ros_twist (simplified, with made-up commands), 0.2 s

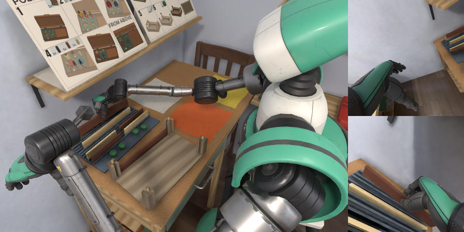R 723 -145 893, 14 -4 -99, 96 -24 15, 2, tips 16 40 124, 21 58 127, 4 57 126, -13 62 121, -28 63 109. L 522 322 1111, 0 0 -100, -100 0 0, 96, tips 15 12 123, 21 -106 124, 4 -106 125, -13 -107 122, -28 -104 102. Base. Camera 146 525 1585, 25 -72 -65, -94 -33 0

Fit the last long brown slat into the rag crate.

right_twist: {linear: {x: -0.082, y: 0.026, z: 0.018}, angular: {x: 0.04, y: -0.08, z: 0.05}}
right_gripper: {position: 0.000}
right_thumb: {thumb_x: 0.000, thumb_y: 0.000, thumb_z: 0.000}
right_index: {index_x: 0.000, index_y: 0.000, index_z: 0.000}
right_middle: {middle_x: 0.000, middle_y: 0.000, middle_z: 0.000}
right_ring: {ring_x: 0.000, ring_y: 0.000, ring_z: 0.000}
right_little: {little_x: 0.000, little_y: 0.000, little_z: 0.000}
left_twist: {linear: {x: 0.000, y: 0.000, z: 0.000}, angular: {x: 0.00, y: 0.00, z: 0.00}}
left_gripper: {position: 0.096}
left_thumb: {thumb_x: 0.000, thumb_y: 0.000, thumb_z: 0.000}
left_index: {index_x: 0.000, index_y: 0.000, index_z: 0.000}
left_middle: {middle_x: 0.000, middle_y: 0.000, middle_z: 0.000}
left_ring: {ring_x: 0.000, ring_y: 0.000, ring_z: 0.000}
left_little: {little_x: 0.000, little_y: 0.000, little_z: 0.000}
cmd_vel: {linear: {x: 0.000, y: 0.000}, angular: {z: 0.00}}
